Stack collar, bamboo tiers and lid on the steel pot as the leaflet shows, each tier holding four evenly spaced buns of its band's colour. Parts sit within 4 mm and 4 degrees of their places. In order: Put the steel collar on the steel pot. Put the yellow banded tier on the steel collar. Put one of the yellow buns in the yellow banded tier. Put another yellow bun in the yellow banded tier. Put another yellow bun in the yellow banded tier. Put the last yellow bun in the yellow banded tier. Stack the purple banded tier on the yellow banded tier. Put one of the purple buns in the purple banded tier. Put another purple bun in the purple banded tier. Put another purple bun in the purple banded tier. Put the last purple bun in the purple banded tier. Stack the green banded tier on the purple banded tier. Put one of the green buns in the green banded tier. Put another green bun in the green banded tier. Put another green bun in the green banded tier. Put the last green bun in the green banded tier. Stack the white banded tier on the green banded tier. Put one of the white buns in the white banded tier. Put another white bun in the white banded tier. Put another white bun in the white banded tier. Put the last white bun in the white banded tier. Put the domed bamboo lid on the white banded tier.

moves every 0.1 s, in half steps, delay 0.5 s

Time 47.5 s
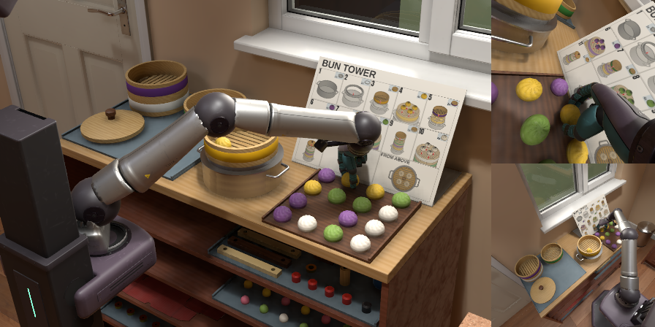C531 R557752643509600502484500599039t515518625i523573626m506573625r491540562l479539556e477679599

R391416542e404432502
R386426543
R384440544
R383462542
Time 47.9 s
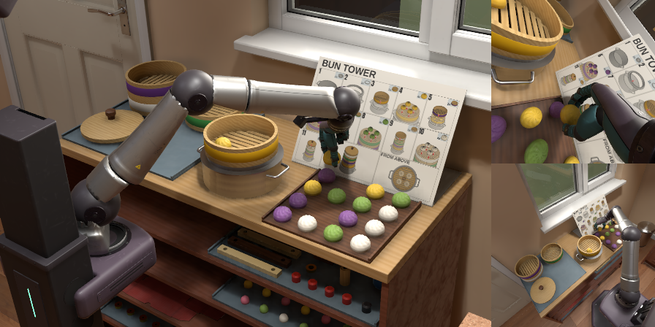C531 R544737649509600502484500599038t515519625i524571625m506572625r490541560l478540554e464665601

R387484540
R400502535
R415512528
R444512519
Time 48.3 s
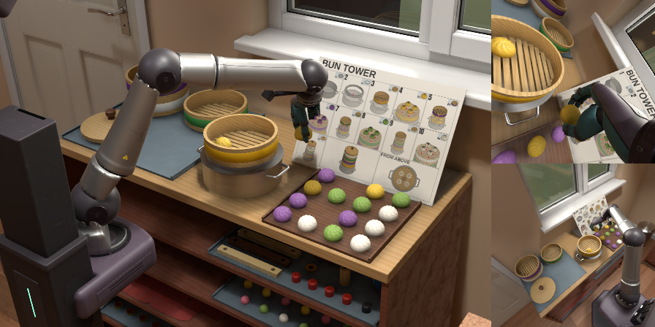C531 R526722656509600501484500599037t515519625i524571625m506572625r490542559l478540554e448653601

hold
hold
hold
hold
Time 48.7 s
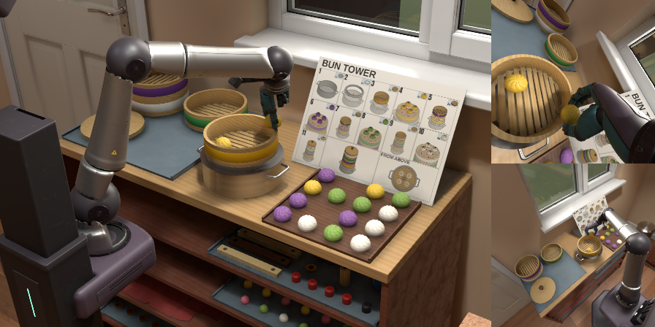C531 R507718663509600501484500599037t515519625i524571625m506572625r490542559l478540554e433646599

hold
hold
R501498497
hold
